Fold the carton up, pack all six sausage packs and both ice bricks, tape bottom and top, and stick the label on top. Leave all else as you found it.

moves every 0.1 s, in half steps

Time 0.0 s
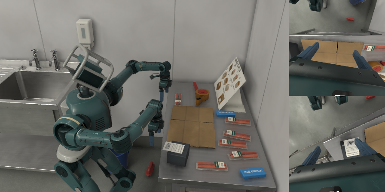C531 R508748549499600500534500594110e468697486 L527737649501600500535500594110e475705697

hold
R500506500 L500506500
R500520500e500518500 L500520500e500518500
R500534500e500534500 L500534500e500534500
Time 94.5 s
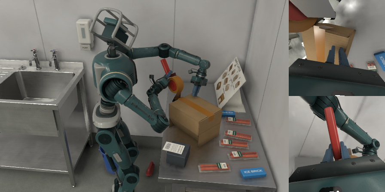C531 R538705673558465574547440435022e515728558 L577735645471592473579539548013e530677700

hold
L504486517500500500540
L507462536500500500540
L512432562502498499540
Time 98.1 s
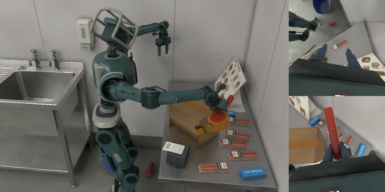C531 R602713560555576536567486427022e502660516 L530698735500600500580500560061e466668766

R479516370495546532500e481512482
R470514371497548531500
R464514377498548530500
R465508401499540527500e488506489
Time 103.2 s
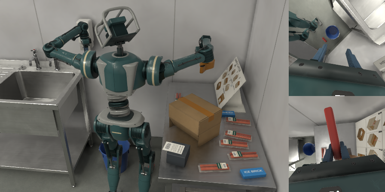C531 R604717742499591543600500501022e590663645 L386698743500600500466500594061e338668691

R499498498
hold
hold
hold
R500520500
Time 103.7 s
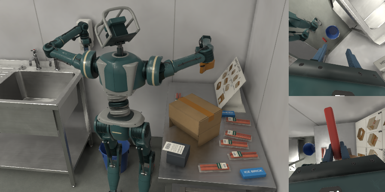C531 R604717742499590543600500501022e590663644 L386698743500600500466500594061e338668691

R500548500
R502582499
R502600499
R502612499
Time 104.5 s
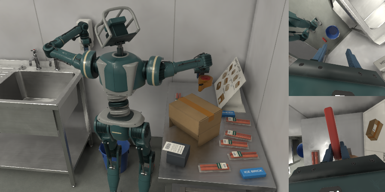C531 R604757742499590543600500502022e590677651 L386698743500600500466500594061e338668691

R502612499e486552536
R502612499e482560538
R502606499e478562536
R502576499
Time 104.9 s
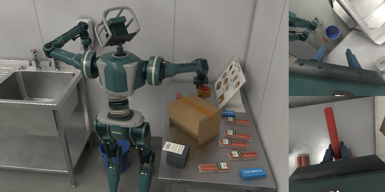C531 R604781742499590543600500502022e586690658 L386698743500600500466500594061e338668691

R500540500
R500516500
R500510500499500498523
hold
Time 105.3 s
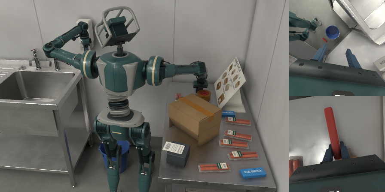C531 R604787742499590543600500501025e584694660 L386698743500600500466500594061e338668691

hold
R502502499
hold
hold
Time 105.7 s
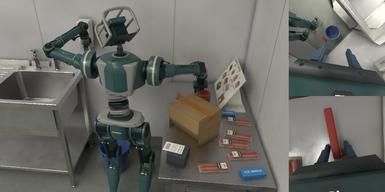C531 R604788742500591542600500502045e584694661 L386698743500600500466500594061e338668691

hold
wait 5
R502480499 L504502528510490501516
R502458499 L511504560522478500500
R500434500 L517502594538468499500
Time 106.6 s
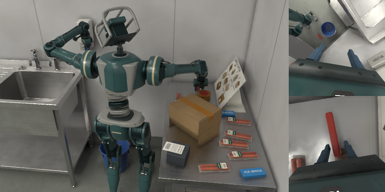C531 R604782742500591542600499502045e586691659 L387698752499599511456490589077e339667693

R500418500 L522498620548462497500
R500406500 L525492632553462493500
R498414497499502506532 L531486633555466490500e525480531
R490446485492524524500 L539478630556472487500e525482531
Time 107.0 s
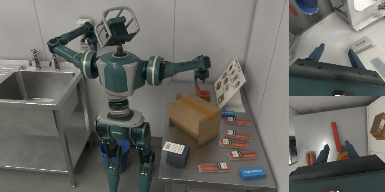C531 R604764741498591542600503499056e589681653 L393696779497588547434463565077e344664700

R480482473484546544500 L545472626558478483500e525490531
R470494472481556554500 L556468621558486478500e530492535
R465492473478556558500 L565464613556492475500
R462482475478554558500 L579462601555500471500
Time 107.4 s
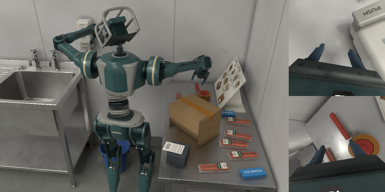C531 R598761735477592533583536457077e590680652 L406689804503563578421454541077e350662707

R460478476476554557500 L593464589553508467500
R456468481472552559500 L608468572549516465500
R457462486474546558500 L619472556544524466500
R466464492478536550500 L640480541538538467500e541534540
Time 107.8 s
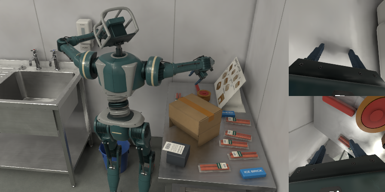C531 R588754731455584530547551428077e590681651 L418685814516535592413461530079e356667714

R481482501482524538500 L681482541533554471500e557532549
R523528513504492488500 L511514517495498503500 B500500500
B500500501
R509514511505490489500 L506518516496508505500
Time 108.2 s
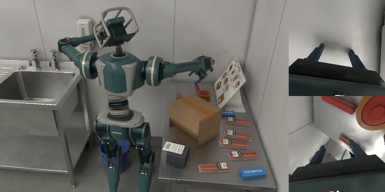C531 R587753732453583530543551426077e590681650 L421683815515528595410465525078e357669715

hold
L504520514493508504503
R496496501498504504511 L507518510
R487486502491514518500 L503516501494510502497
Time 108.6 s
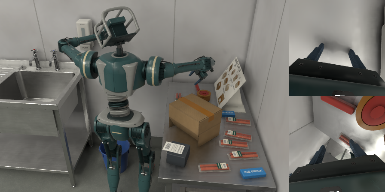C531 R588753731451582530540552424081e590681650 L421683815515528595410463525080e356670715

R479472497483524535500 L499516484
R467448491474534555500 L493508457
R461424485467538570500 L508496440500510500505
R466408484464536577500 L560494446503524498500e492498491
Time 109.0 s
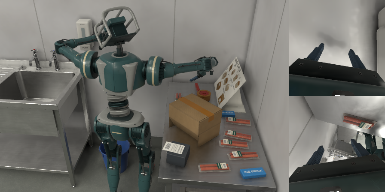C531 R582743730431565530504545411088e590682649 L421685807518530594412463529080e351671710

R473400489463530578500 L608498457507536496500e512496511
R484390487464522579500 L626500455506542494500e519498518
R491390482468514574500 L620502446506542494500e520506520
R498410482477508559500 L615502435506542494500e519504518
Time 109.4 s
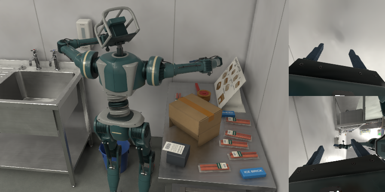C531 R578718727409524533468508406088e591683647 L448685795548524584424465554083e354671713

R502440489485502539500 L611504429504542492500
R503474493493500519500 L608504424503544493500
L602504418501544494500
L596504410501544494500
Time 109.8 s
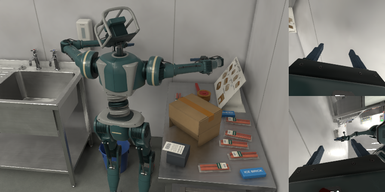C531 R578713726407514533467500406088e591683647 L470686778573520565443466575083e359672717

L584504410500540493500
L562504427501532494500e518502512
L540502452501522497500e513498508
L518502476e508500504
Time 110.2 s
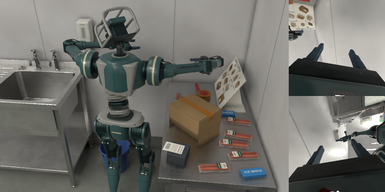C531 R578713726406514533467500406088e591683647 L482687765586518549458467585083e362673720

Le500498500
hold
hold
R500498500 L514490471500518493500
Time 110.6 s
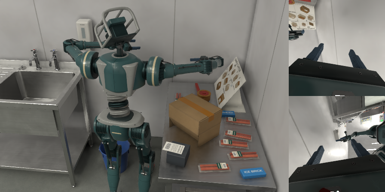C531 R578713726406514533467500406088e591683647 L482687764586518549459467585083e363673720

L530478437500538486500
L537464396498558479500
L533450365499572474500
L513444350500580471500
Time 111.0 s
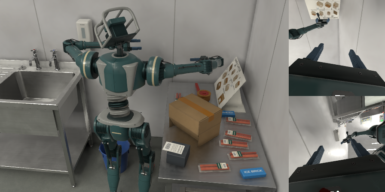C531 R578713726406514533467500406088e591683647 L490678740600502504496471596083e362673720

L495454362498578472506
L501500454494554487500
L517550551491528504500
L523586595488514515500
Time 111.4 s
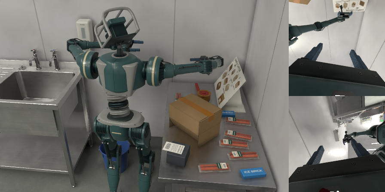C531 R578713726406514533467500406088e591683647 L491681736596496471527476593089e368673723

L517604594484508520500
L508616581481504525500
L502620568480502528500
L497602550485500524500
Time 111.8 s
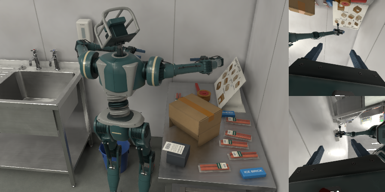C531 R578713726407514533467500406088e591683647 L493705753594509467533494594089e381677730

L497574531489500519500
L497540514493498512500
L499512506
hold
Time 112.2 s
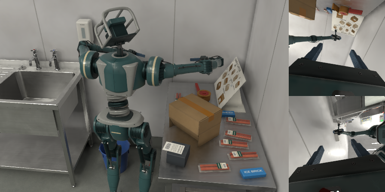C531 R578713726406514533467500406088e591683647 L492713756593514467533500594089e385680731

hold
hold
B495498494
B488494482
B479491467
